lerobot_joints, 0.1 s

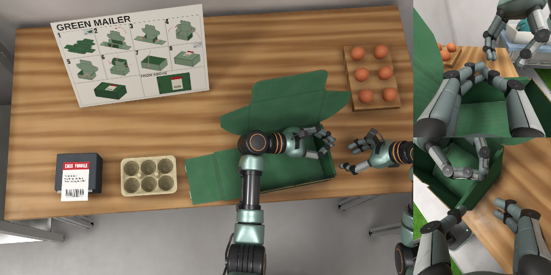R joints 33 10 100 44 -114 65, 566 -176 112, 20 49 -85, 73 -65 -20, 49, tips 0 -37 146, 12 29 147, -12 29 147. L joints 42 -15 55 63 -83 9, 613 -121 111, 1 -96 -26, -100 -1 -2, 0, tips 0 7 145, 12 -3 146, -12 -2 145. Torso joints 620. Base. Camera 296 260 1322, 29 -3 -96, -9 -100 0
{"right_j1.pos": 32.8, "right_j2.pos": 10.3, "right_j3.pos": 99.6, "right_j4.pos": 43.6, "right_j5.pos": -114.0, "right_j6.pos": 65.0, "right_grip.pos": 39, "right_thumb_x.pos": 0.0, "right_thumb_y.pos": -37.2, "right_thumb_z.pos": 145.8, "right_index_x.pos": 11.5, "right_index_y.pos": 28.9, "right_index_z.pos": 146.7, "right_middle_x.pos": -11.5, "right_middle_y.pos": 28.7, "right_middle_z.pos": 146.8, "left_j1.pos": 41.7, "left_j2.pos": -14.6, "left_j3.pos": 55.4, "left_j4.pos": 62.6, "left_j5.pos": -83.5, "left_j6.pos": 8.9, "left_grip.pos": 0, "left_thumb_x.pos": 0.0, "left_thumb_y.pos": 6.7, "left_thumb_z.pos": 144.9, "left_index_x.pos": 11.5, "left_index_y.pos": -2.6, "left_index_z.pos": 146.0, "left_middle_x.pos": -11.5, "left_middle_y.pos": -1.6, "left_middle_z.pos": 144.6, "t1.pos": 620.2, "forward.pos": 0.0, "left.pos": 0.0, "turn_left.pos": 0.0}

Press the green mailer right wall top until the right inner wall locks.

{"right_j1.pos": 31.1, "right_j2.pos": 7.7, "right_j3.pos": 104.6, "right_j4.pos": 39.0, "right_j5.pos": -114.4, "right_j6.pos": 74.3, "right_grip.pos": 29, "right_thumb_x.pos": 0.0, "right_thumb_y.pos": -29.6, "right_thumb_z.pos": 145.3, "right_index_x.pos": 11.5, "right_index_y.pos": 24.9, "right_index_z.pos": 146.2, "right_middle_x.pos": -11.5, "right_middle_y.pos": 24.2, "right_middle_z.pos": 146.3, "left_j1.pos": 41.8, "left_j2.pos": -14.4, "left_j3.pos": 53.1, "left_j4.pos": 62.3, "left_j5.pos": -83.0, "left_j6.pos": 8.1, "left_grip.pos": 0, "left_thumb_x.pos": 0.0, "left_thumb_y.pos": 5.4, "left_thumb_z.pos": 143.7, "left_index_x.pos": 11.5, "left_index_y.pos": -1.2, "left_index_z.pos": 145.3, "left_middle_x.pos": -11.5, "left_middle_y.pos": -1.9, "left_middle_z.pos": 145.3, "t1.pos": 619.3, "forward.pos": 0.0, "left.pos": 0.0, "turn_left.pos": 0.0}
